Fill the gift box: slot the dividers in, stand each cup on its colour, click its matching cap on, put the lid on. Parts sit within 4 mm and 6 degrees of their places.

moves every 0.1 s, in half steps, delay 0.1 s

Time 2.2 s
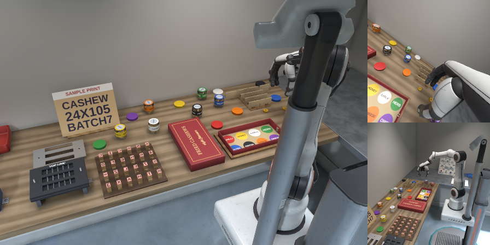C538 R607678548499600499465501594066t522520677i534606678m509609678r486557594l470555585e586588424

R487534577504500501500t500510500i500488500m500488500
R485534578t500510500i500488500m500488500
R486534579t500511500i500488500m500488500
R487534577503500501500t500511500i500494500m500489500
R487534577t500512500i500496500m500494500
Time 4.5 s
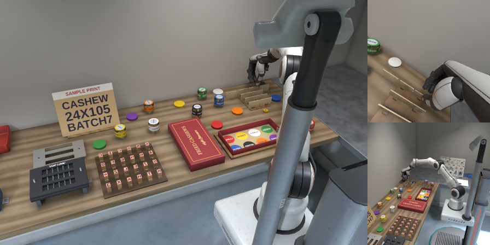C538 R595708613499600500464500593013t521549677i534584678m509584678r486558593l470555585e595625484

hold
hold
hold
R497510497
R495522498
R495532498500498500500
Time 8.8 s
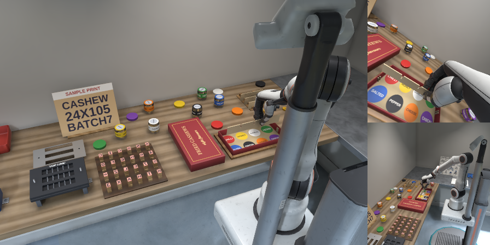C538 R586706521493600507466492594000t521558676i534575678m508577678r486560580l469559572e580588407

hold
hold
hold
R500500500
hold
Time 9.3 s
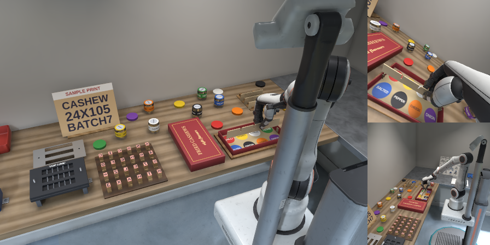C538 R585708519493600505466493594000t521558676i534575678m508577678r486560580l469559572e580588407

R500500500
R501502502
hold
hold
hold
R501502497501500502500
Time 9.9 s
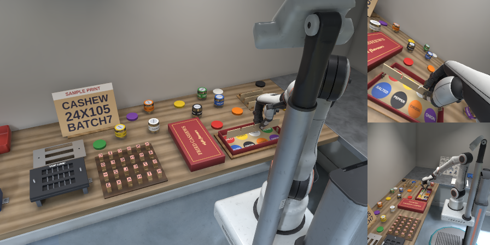C538 R585709520493600505466493594000t521558676i534575678m508577678r486560580l469559572e580588407

R503506497499502504500
R504508499
R502506499499502503500
R503506501
R504508501
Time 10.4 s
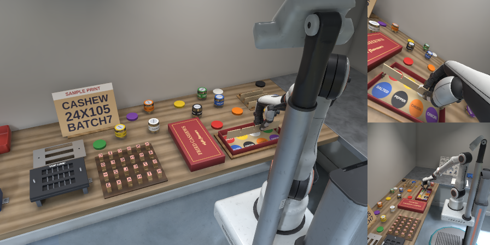C538 R586711519491599504468493594000t521558676i534575678m508577678r486560580l469559572e580588409

R502508499502500495500
R499508498
R497506499502500495500
R496506499
R496504501501500497500
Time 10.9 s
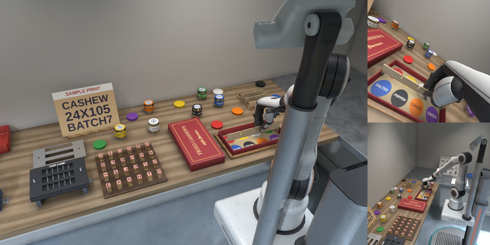C538 R586713520494600506467492594000t521558676i534575678m508576678r486560580l469559572e580588409

R496504506
R495504508
R495504508
R499504503
R502502495
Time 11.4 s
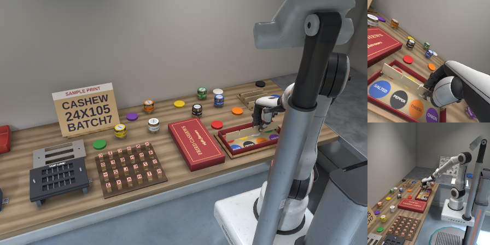C538 R585713521495600506467493594000t521558676i534575678m508577678r486560580l469559572e581588410

R504504492
R502504493t502523491m500488494r499501499
hold
R501500497
hold
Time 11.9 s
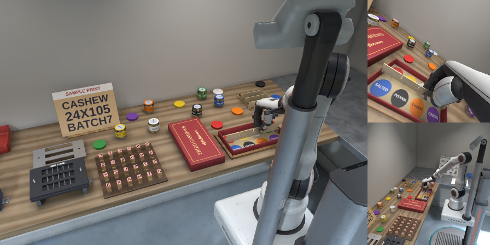C538 R586714520495600506467492594000t521558676i535575678m510576678r485561579l469559572e581588410

hold
R500510500503500501500
R501520497506500500500
R501522497
R500516500
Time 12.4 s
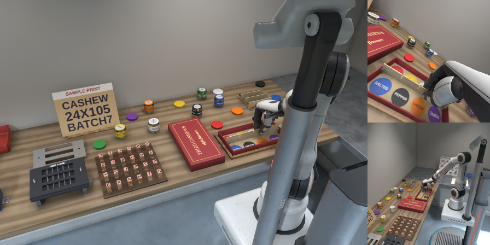C538 R586717520495599509467490594000t521558676i535575678m510576678r485561579l469559572e581588412

R500512500
R500506500
R502504499
hold
hold
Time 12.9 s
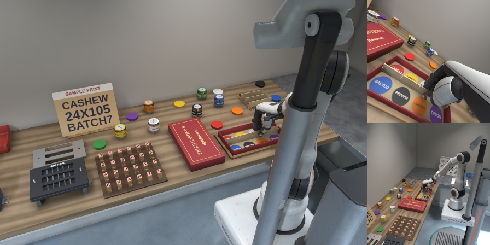C538 R586719520495599509467490594000t522558676i535575678m510576678r485561579l469559572e582587414

R500500500t502523491i496487495
hold
hold
hold
R500500500
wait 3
Rt503522492m498489494
R500502500t501511497i498494498m499495498
R502504499500502500500t500499500i500501500m501500500r501500500l499500500
Rm501501500
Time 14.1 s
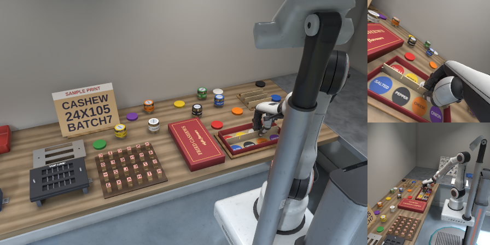C538 R586719520495599509467490594000t521558677i534575678m509577678r485561579l469559572e582588414

Rt500499500i500502500m500502500
Rt500499500i500502500m500502500r499500500l501500500
Rt500497500i500503500m500503500
R499496498t500492500i500507500m500506500r500497504l502498505
R499490498t500494500i500506500m499504500r500497509l501499505
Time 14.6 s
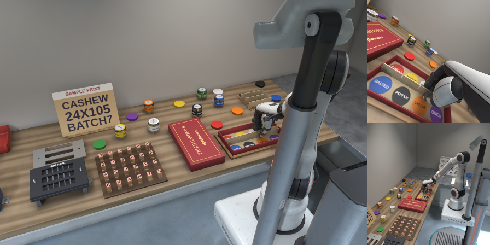C538 R586720520495599509468490594003t521555677i534579678m510580678r486561579l468559572e582588414

R500470500r500498506l501497508
R500448506i500501500l500499505
R503434526498498501500r500500503l500500504
R508436550l501500502
R513460578496498499500r500500503l501500502
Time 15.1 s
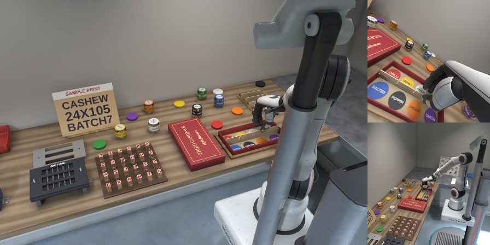C538 R586709522495599509468490594014t521549677i534584678m509584678r486558587l469557581e580588408

R514488599495498498500r500500503
R516504609r500500503l501499502
R518506608499500498500r500500503
R516504605499500498500r500499502
R515502607499498498500
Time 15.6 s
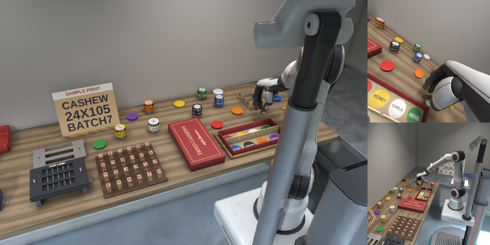C538 R590705548496600504466495594014t521549677i534584678m509584678r486558592l470556584e586589430

R515502607
R516502609501500497500
R517502607501500497500
R515504605501498497500
R516504603501498497500
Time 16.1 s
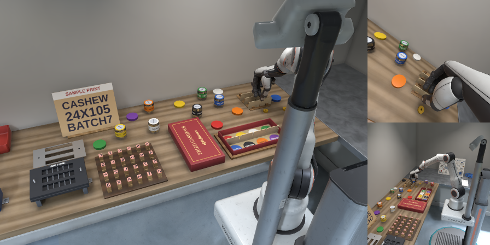C538 R595706578498600501465499594014t521549677i534584678m509584678r486557593l470555584e592600456

R515504601502500499500
R513504584
R509506561502500499500
R505504530
hold
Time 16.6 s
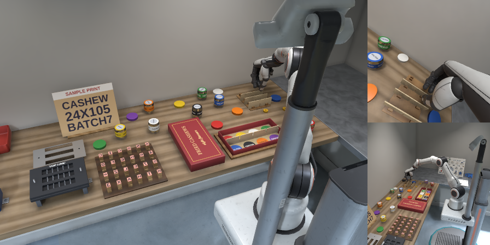C538 R599708602499600498464501593014t521549677i534584678m509584678r486557593l470555584e596616476

hold
R499496498
R497500499
R497518499504500501500
R497536499
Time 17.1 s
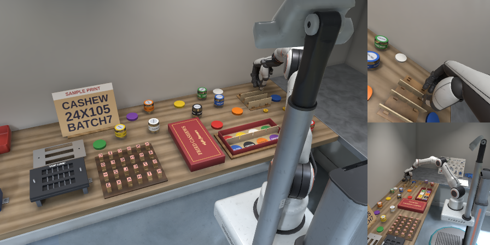C538 R599709603499600500464500593014t521549677i534584678m509584678r486557593l470555584e596617477

R497542499
R497536499
R499520496
hold
R499496498502500499500
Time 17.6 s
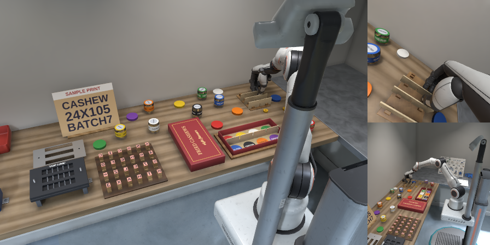C538 R598719603499600501464499593014t521549677i534584678m509584678r486557593l470555584e596619478

hold
hold
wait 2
R499496498
R501494497
hold
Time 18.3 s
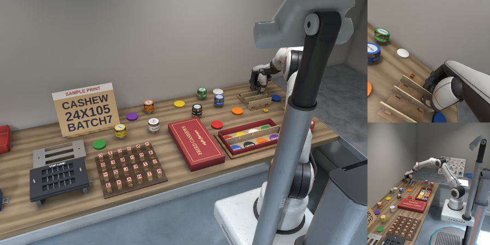C538 R598718603499600502464498593014t521549677i534584678m509584678r486557593l470555584e596618478

hold
hold
Rt500506500i500494500m500495500
hold
Rt500506500i500493500m500495500
Rt500505500i500493500m500494500
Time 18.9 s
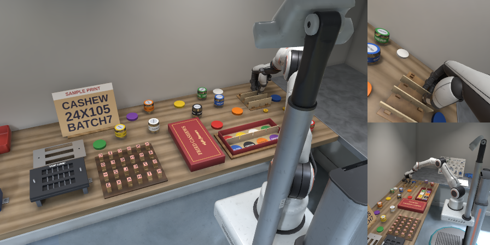C538 R598718603499600502464498593004t521554677i534579679m509579678r486557593l470555584e596618478

Rt500505500
Rt500505498i499497498m500498498
R499498496t501515494i498494496m499496496r500501497l500501497
R499494496500502500500t503523490i497490495m499491494r500500496l501500496
R500468494t503523491i497488495m499490495r500500496l501501496
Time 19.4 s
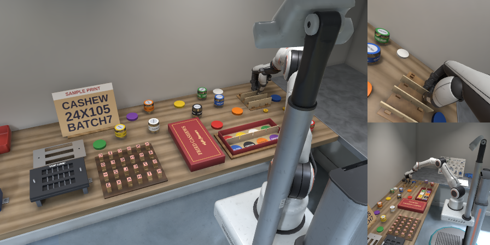C538 R598718603499600502464498593000t521558676i534576678m509577677r486557592l470556583e596618478

R499442485500506500500r500500496l501501496
R500426460502522499500i497487495m499489495r500500496
R499428432502536499500r500501496l500501497
R498450418500542500500r500501496l500501497
R497478416499542498500
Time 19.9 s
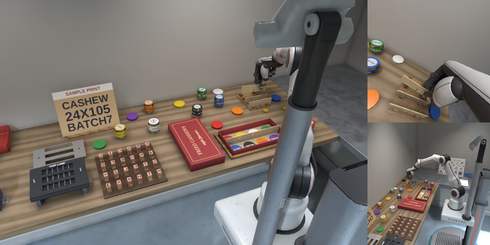C538 R599702593499600504484496599000t521558676i534576678m508576677r486557585l470558577e592606466

R498494422499538498500m500490495r500501496l500501497
R498496430499534498500
R498498437497532497500
R498500441497532497500r499502498l500501498
R498500441497532497500
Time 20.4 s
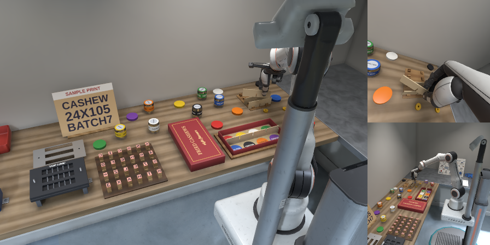C538 R598701574501600504519496598000t521558676i534576678m509576677r486559581l469559573e586594446

R498498441497532497500
R496498436499534496500
R495500427499540496500
R496500418497546499500
R497498408499552496500
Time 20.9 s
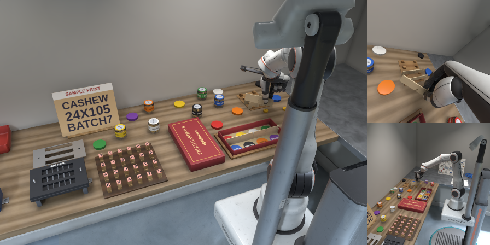C538 R597701556503600504551495586000t521558676i534576678m509576677r486560580l469560572e582590433

R496498400499554496500
R494498394497556497500
R495502391495554498500
R495510391495550498500
R495518404495540498500
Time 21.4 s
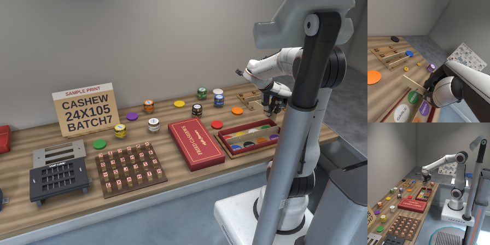C538 R596701528506600502586494550000t521558676i534576678m509576677r486560580l469560572e581588417

R497528433495526498500
R498530458494514500500
R498518484
hold
hold
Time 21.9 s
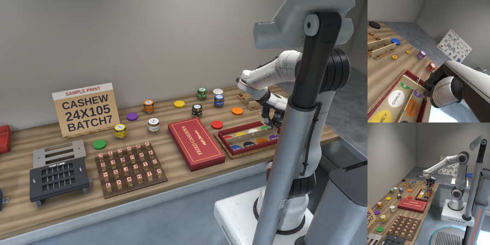C538 R596706515507600500593494535000t521558676i534576678m509576677r486560580l469560572e581588414

hold
R501500497
hold
R502502499499500498500
R501508502497502499500
R501512502
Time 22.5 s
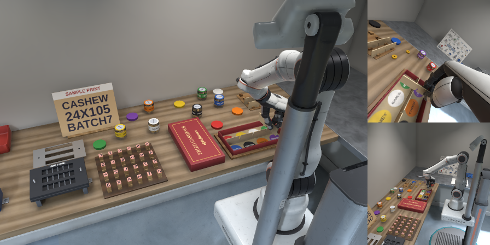C538 R596706514507600499593494535000t521558676i534576678m509576677r486560580l469560572e581588415

R501512502
R502512499
R500512500
R499508503
R498504505
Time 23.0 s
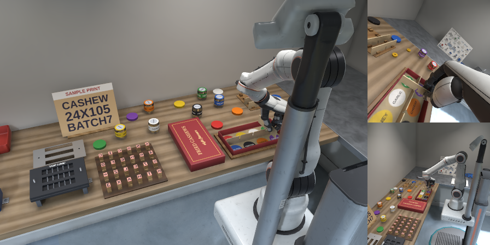C538 R596710515507600497594494534000t521558676i534576678m509576677r486560580l469560572e580588418

R501506502504500501500
R501512497507500502500
R502514493507500502500
R502514493505500502500
R502510495
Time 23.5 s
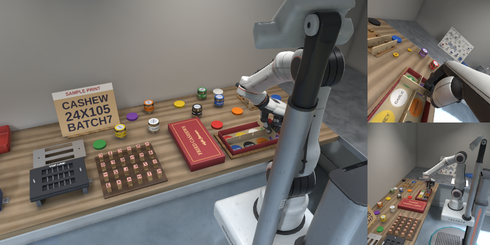C538 R596713515506600501594494534000t521558676i534576678m509576677r486560580l469560572e580588419

hold
hold
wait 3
R503500501
hold
hold
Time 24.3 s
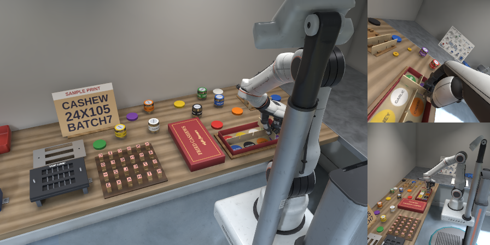C538 R596714515506600502594494534000t521558676i534576678m509576677r486560580l469560572e580588418

hold
R499508498503498501500
R497516497
R499518498503498501500
R500516500
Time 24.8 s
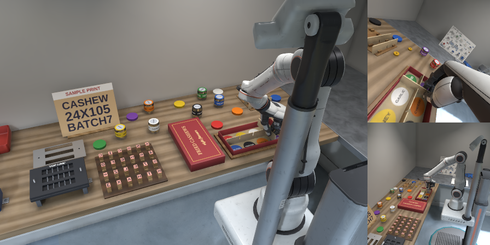C538 R596716515505600503594494535000t521558676i534576678m509576677r486560580l469560572e580588419

R500512500
R500508500
hold
hold
R501502497500502500500t502517494i498491497m499493497r500501500
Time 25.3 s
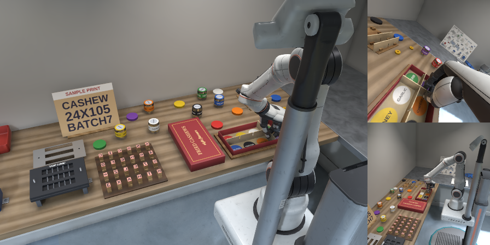C538 R596719515505600504593494535000t521558676i534576678m509576677r486560580l469560572e580588421

Rt501506498i499497499m500497499
Rt500499500i500501500m500501500r500499500
Rt500499500i500501500m500501500r500499500
Rt500499500i500502500m500502500
R500500500t500498500i500502500m500502500
